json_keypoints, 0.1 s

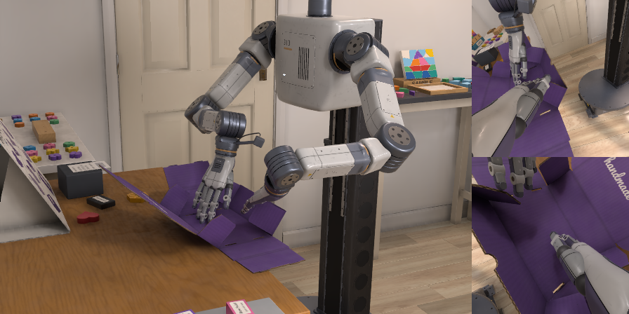R 446 108 850, -34 -13 -93, 88 32 -36, 30, tips 55 104 75, 27 144 97, 4 153 102, -17 142 101, -40 123 85. L 462 362 882, -27 1 -96, 5 100 0, 29, tips 55 -104 75, 27 -143 98, 4 -153 102, -18 -145 98, -39 -121 88. Base. Camera 1378 1544 1493, -53 -80 -28, -83 55 0
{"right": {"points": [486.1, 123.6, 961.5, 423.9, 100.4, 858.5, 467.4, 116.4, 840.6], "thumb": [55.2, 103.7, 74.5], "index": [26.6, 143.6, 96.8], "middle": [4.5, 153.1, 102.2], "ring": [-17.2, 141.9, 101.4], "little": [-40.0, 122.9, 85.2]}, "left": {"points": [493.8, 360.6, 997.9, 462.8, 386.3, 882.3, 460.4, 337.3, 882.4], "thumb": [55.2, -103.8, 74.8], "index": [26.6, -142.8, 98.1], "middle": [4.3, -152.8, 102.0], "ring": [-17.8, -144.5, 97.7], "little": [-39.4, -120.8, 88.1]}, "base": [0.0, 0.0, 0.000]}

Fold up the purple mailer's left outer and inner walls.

{"right": {"points": [490.1, 123.7, 946.8, 426.3, 99.8, 846.5, 455.7, 110.8, 831.3], "thumb": [55.1, 103.9, 74.7], "index": [26.7, 143.8, 96.2], "middle": [7.2, 136.5, 117.7], "ring": [-17.5, 144.5, 97.9], "little": [-40.1, 122.9, 85.2]}, "left": {"points": [505.5, 384.7, 1028.3, 475.0, 411.3, 912.6, 474.3, 361.9, 912.0], "thumb": [55.6, -103.7, 74.1], "index": [26.6, -142.8, 97.1], "middle": [4.3, -153.0, 101.7], "ring": [-17.7, -144.5, 97.7], "little": [-39.9, -122.9, 85.1]}}
